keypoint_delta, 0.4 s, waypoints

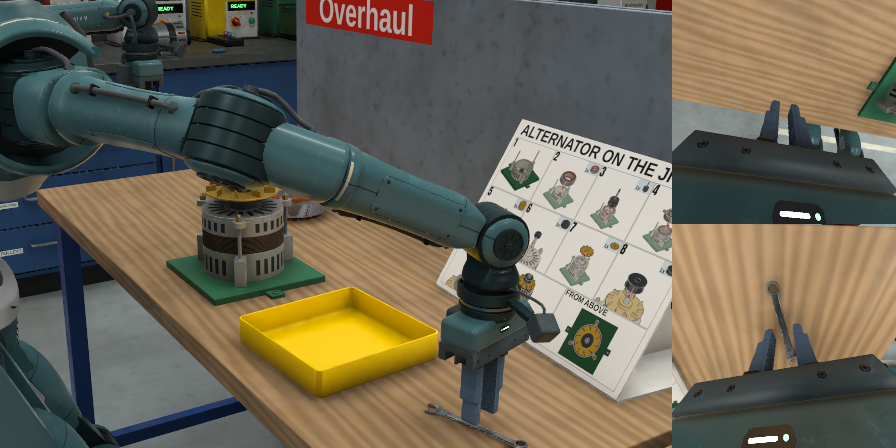R 170 515 903, -1 100 0, -69 0 -72, 26. L -368 349 1693, 0 100 0, 52 0 -86, 14. Base. Camera 547, 0 31 95, 100 -1 0

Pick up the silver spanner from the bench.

R500520499500500501500500501 L500500500500500500500500500 B500500500
